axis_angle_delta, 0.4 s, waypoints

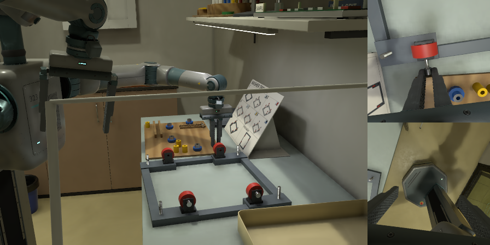R 334 -223 356, -21 0 -98, -85 -50 18, 128. L 607 470 64, -1 1 -100, -94 -35 0, 14. Base. Camera 709 -954 594, -16 94 -29, 99 16 -3

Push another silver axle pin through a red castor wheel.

right position: 0.0 -0.1 0.0; rotation: -0.24 0.17 0.96 0.3
left position: 0.8 -2.3 -0.2; rotation: -0.55 -0.15 -0.82 0.4; gripper: 0.0
base: -0.1 0.0 0.0
